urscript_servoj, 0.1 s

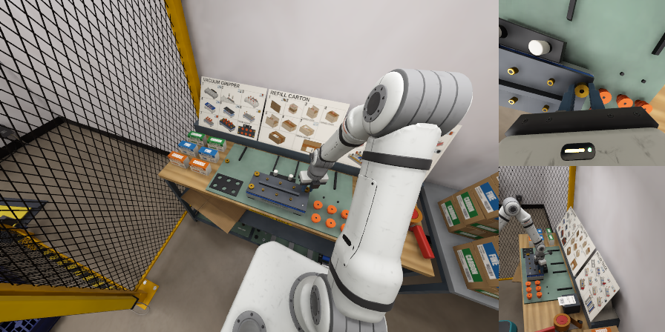R joints -17 34 123 0 23 167, 477 124 880, 0 0 -100, 49 -87 0, 25. Torso joints 549. Base. Camera -9 184 1573, 55 28 -79, 46 -89 0
servoj([-0.2895, 0.5948, 2.1443, -0.0061, 0.4036, 2.9222])
rq_move(197)
set_torso([0.549])
set_base([0.000, 0.000, 0.0000])

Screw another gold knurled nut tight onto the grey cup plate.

servoj([-0.2895, 0.5934, 2.1437, -0.0059, 0.4057, 2.9412])
rq_move(255)
